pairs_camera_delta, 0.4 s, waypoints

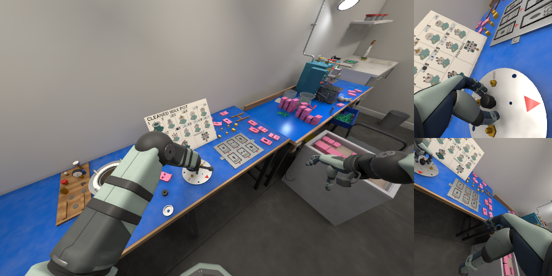R 395 130 490, 2 74 67, -8 -67 74, 81, tips 13 -10 103, 18 89 104, 3 90 105, -11 90 102. L -58 177 801, 0 74 67, 8 67 -74, 44, tips 13 -11 105, 20 -68 106, 5 -68 105, -9 -34 55. Base. Camera 1504, 0 -74 -67

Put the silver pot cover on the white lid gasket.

R: position x=+0 y=+0 z=+0 | L: position x=+0 y=+0 z=+0 grip=-13 thumb thumb_x=+0 thumb_y=-7 thumb_z=+0 index index_x=+0 index_y=+8 index_z=+0 middle middle_x=+0 middle_y=+8 middle_z=+0 ring ring_x=+0 ring_y=+0 ring_z=+0 | base forward=+0 left=+0 turn_left=+0.0
